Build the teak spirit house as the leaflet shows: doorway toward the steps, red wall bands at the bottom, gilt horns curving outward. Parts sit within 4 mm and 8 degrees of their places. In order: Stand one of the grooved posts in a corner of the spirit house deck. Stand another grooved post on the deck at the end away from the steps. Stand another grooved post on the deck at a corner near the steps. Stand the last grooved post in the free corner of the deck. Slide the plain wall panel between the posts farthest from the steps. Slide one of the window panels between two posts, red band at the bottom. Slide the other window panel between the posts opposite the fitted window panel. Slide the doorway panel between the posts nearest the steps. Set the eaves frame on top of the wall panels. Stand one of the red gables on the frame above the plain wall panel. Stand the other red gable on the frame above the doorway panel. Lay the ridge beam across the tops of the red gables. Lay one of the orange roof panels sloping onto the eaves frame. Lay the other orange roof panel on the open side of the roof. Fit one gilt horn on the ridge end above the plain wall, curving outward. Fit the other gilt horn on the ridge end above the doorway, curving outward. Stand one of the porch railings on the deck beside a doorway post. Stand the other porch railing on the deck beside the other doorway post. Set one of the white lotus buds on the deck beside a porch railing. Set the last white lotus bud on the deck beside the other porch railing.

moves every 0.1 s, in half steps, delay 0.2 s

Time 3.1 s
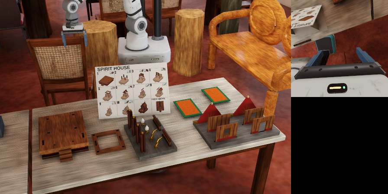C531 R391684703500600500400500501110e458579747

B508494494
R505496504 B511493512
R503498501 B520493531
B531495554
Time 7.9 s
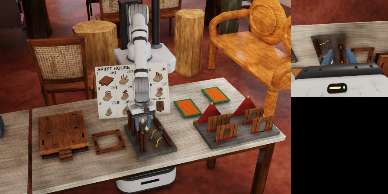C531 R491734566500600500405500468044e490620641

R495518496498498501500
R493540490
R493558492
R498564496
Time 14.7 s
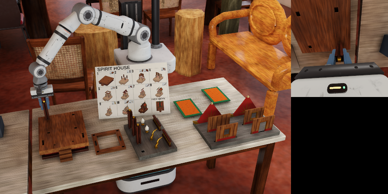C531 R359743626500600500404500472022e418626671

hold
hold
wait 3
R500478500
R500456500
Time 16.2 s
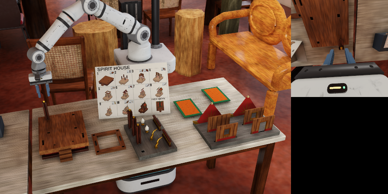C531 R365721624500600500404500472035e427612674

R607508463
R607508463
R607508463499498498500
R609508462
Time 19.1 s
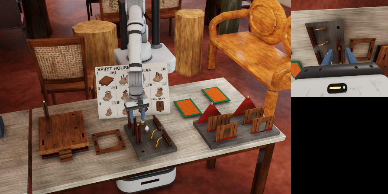C531 R484735581500600500405500468044e486611648

R502558499
R502562499
R500558500
R500548500
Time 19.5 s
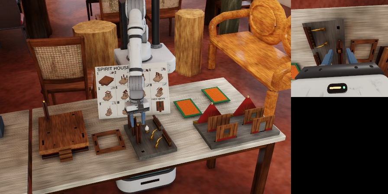C531 R485744581500600500405500468044e486617643

R500528500
hold
hold
R500498500500500500460
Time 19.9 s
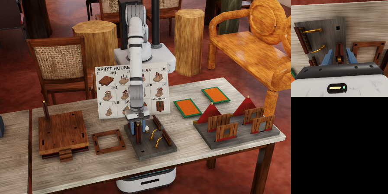C531 R485752581500600500405500468044e486621640

R500500500500500500460
R500500500500500500460
R498500501500500500460
hold
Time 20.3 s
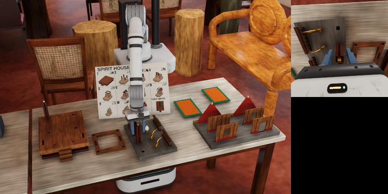C531 R485752581500600500405500468036e486621640

hold
hold
hold
hold
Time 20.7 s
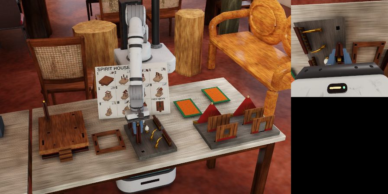C531 R485752581500600500405500468021e486621640

hold
R500480500
R499458503
R494432506
R482424512
R457436526
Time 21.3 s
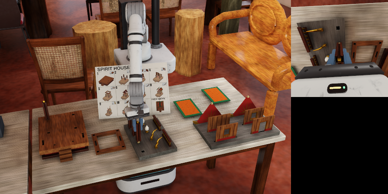C531 R484744582500600500405500468021e486616644

R432460542500502500500
R414480551
R407490555501502502500
R405494556
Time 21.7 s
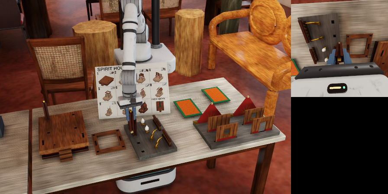C531 R472735589500600499405500468021e479607652

R405494556
R405496556500502500500
R405496556
R405496556
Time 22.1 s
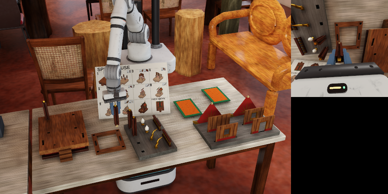C531 R449734602500600499405500470021e468603658

R406494558
R403494557501502502500
R403494557
R405496556
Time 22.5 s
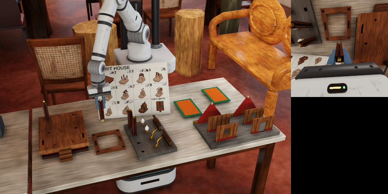C531 R432733613500600499405500470021e458600665

R405496556500502500500
R405494556
R405494556
R409500554501502502500
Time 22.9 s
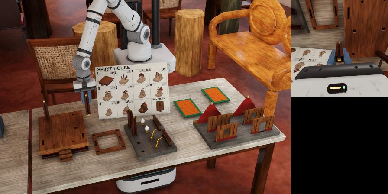C531 R412732624501600499404500471021e447600671

R416506550
R436518537
R459526525
R483522511
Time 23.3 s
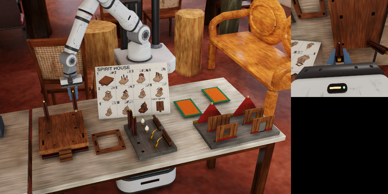C531 R395733635501600499404500472021e438602676

R495508503
hold
hold
hold
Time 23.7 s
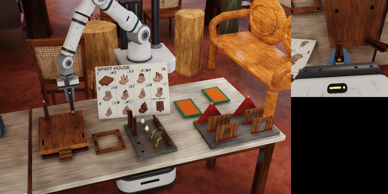C531 R393736636500600499404500472021e435604676

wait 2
R501510497
R500518496
R501522497
R500520500
R500520500
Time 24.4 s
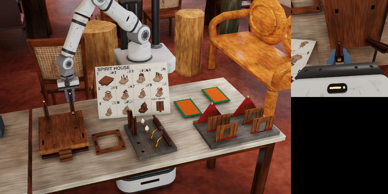C531 R393738636500600499404500472021e434606675

R500522500
R500516500
hold
hold
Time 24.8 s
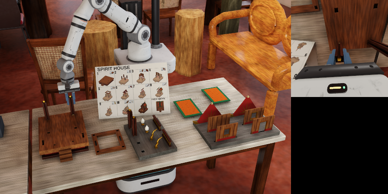C531 R393743636500600499404500472021e433608673

R500502500500500500514
hold
hold
hold
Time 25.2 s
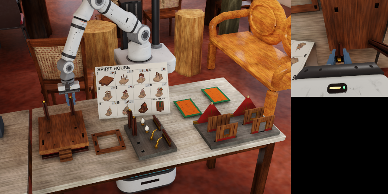C531 R393743636500600500404500472027e433609673

hold
hold
R500478500
R500456500
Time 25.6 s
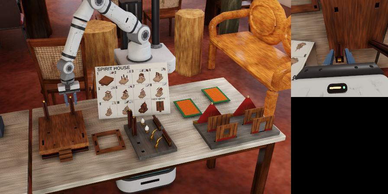C531 R393743636500600500404500472035e433609673

R500438500
R502434499
R504430498
R512432496
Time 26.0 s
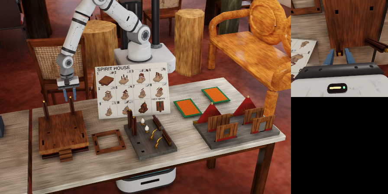C531 R393732635500600499404500472035e437602677

R534452486
R561478474
R583498464502498499500
R596508459
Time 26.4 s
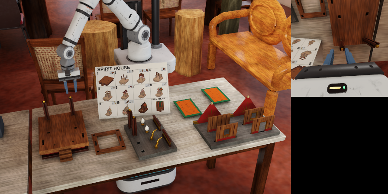C531 R399722633500600499404500472035e445596680

R602510456500498500500
R602512454
R603512456
R603512456499498498500
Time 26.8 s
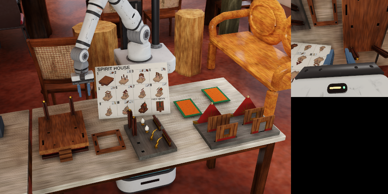C531 R420724623499600500404499471035e454594674

R603510456
R603510456
R603512456499498498500
R602512456499498498509
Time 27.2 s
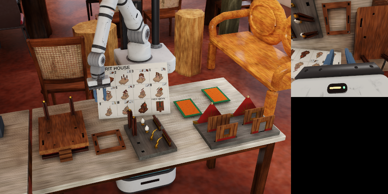C531 R442726614500600500405500470035e465595669

R602510456
R602510456500498500500
R600516457
R594520459
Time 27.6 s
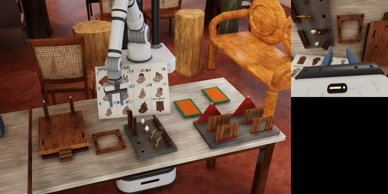C531 R463729605500600500405500469044e475597662

R570528469
R543530479
R520522491
hold
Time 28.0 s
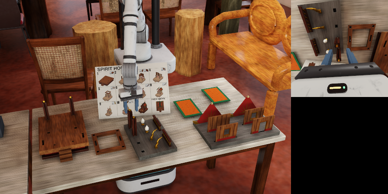C531 R479735598499600500405499468044e483602656

hold
hold
hold
R498520501
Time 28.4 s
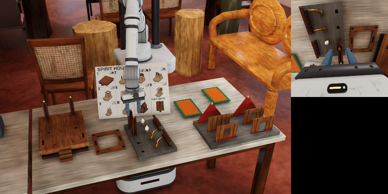C531 R479735598500600500405500468044e483603655

R499540503
R500556500
R500560500
R500556500
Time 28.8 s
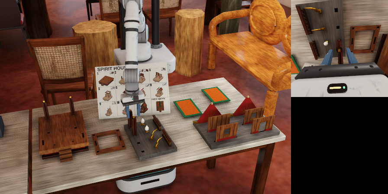C531 R479744598500600500405500468044e483607651

R500546500
R500526500
hold
hold
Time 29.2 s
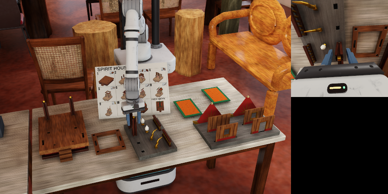C531 R479752598500600500405500468044e483613646

R501498502500500500460
R500500500500500500460
R500500500500500500460
R498500501500500500463
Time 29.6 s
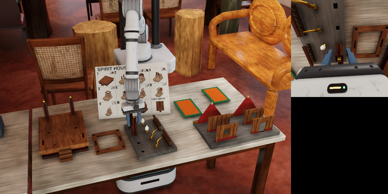C531 R479752598500600500405500468037e483613646

hold
hold
hold
hold
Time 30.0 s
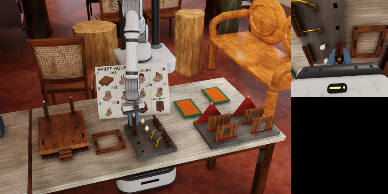C531 R479752598500600500405500468021e483613646

R500478500
R500456500
R491432500
R476424502
R444438498
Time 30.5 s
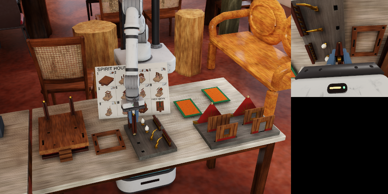C531 R478744598500600500405500468021e483608651

R417462497500502500500
R397482494
R389490496
R386494496
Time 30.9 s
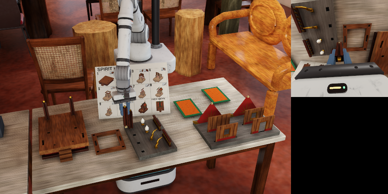C531 R463735597500600500405500469021e474603656

R386496496500502500500
R386496496
R387496497
R387496497
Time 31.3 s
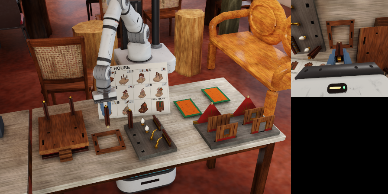C531 R439734597501600500405501470021e462606656

R385496498501502502500
R386494496
R386496496
R386496496
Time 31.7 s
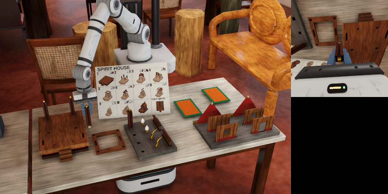C531 R415733596501600500404501470021e449612657

R386496496
R386494496498502501500
R389496496
R392500497501502502500
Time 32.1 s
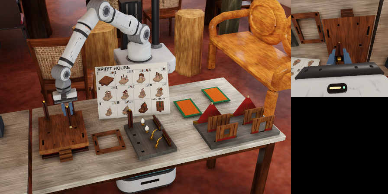C531 R391732595501600500404501471021e437620657

R398506496
R423518496
R449528498
R477522499
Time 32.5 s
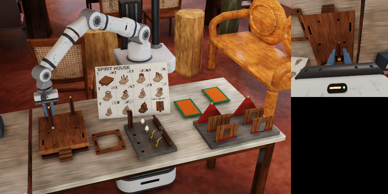C531 R371733595500600501404501472021e427633656

hold
hold
hold
hold
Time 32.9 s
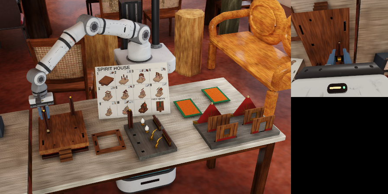C531 R368736595500600501404500472021e425637656

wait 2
R499508503
R497516504500502500500
R496520502
R498518501
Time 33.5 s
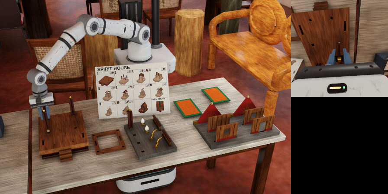C531 R368738595500600501404500472021e425637656

R500520500
R500522500
R500516500
hold
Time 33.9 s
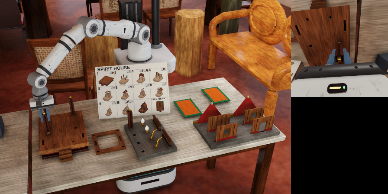C531 R368742595500600500404500473021e424640655

hold
R500500500500500500514
hold
hold
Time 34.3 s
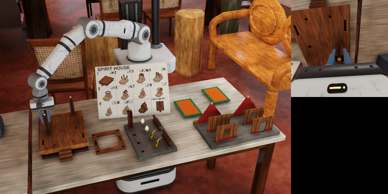C531 R368743595500600500404500473021e424640655

R500500500
hold
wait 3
R500478500
R500456500
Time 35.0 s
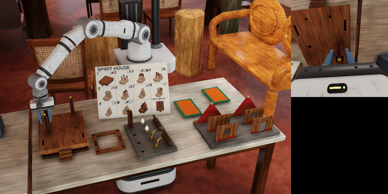C531 R368743595500600500404500473035e424640655

R500438500
R501434502
R503430501499508498500
R511434503499518498500
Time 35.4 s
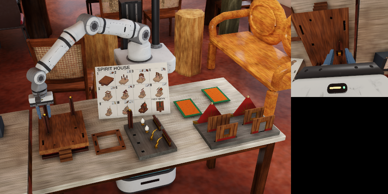C531 R367732595500600500404500473035e426634657

R533452507500526500500
R559476512500530500500
R581494515500536500500
R594504518500538500500
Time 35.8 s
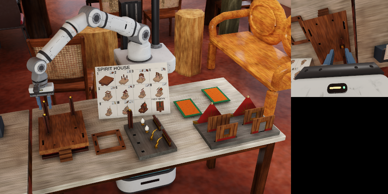C531 R374722596500600500401500489035e431624660

R599508519502538499500
R601508518502538499500
R599508519499540498500
R600508521499540498500
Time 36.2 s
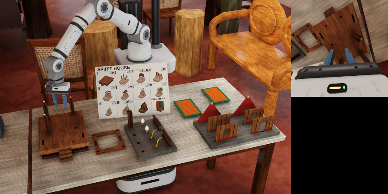C531 R394723600500600500401500517035e441612662

R602508520502538499500
R601508518502538499500
R601508518499538498500
R599508519499540498500
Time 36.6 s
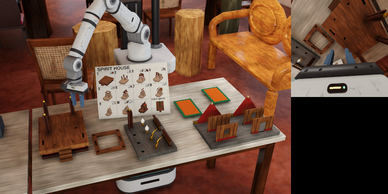C531 R415725604499600500410499544035e451604664

R599508519500540500500
R599510519502538499500
R600510521501538497500
R599508519499538498509
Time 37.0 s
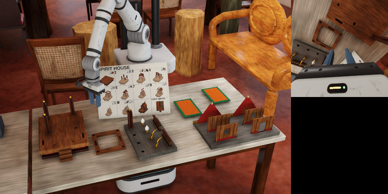C531 R439727608499600500428500570035e462599665

R599508519499540498500
R601508518500540500500
R599512519502538499500
R594516518501536497500
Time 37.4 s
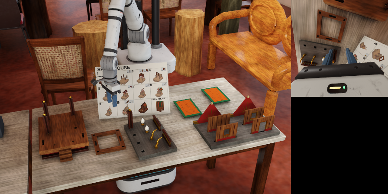C531 R457729611499600500448500586044e472595666

R571526514499528498500
R546532509499518498500
R521524505
hold
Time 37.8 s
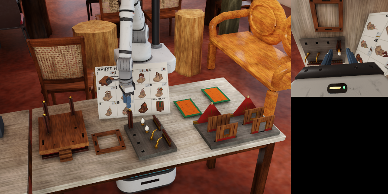C531 R473734614500600500467500594044e480596664

R501500502500500500500
hold
hold
hold
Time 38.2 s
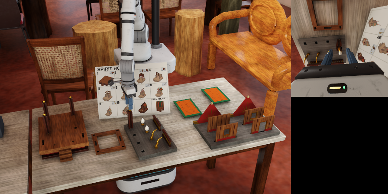C531 R473735615500600500468500595044e480596663

R502518499
R502540499501500502500
R502558499
R502562499
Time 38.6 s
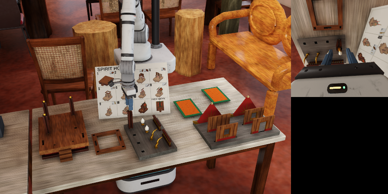C531 R474740614499600500468500595044e480599660

R500558500
R500548500
R500528500
hold
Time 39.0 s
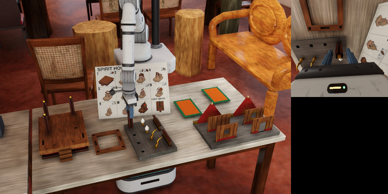C531 R474751614499600501467499595044e479607652

hold
R500498500500500500460
R500500500500500500460
R500500500500500500460
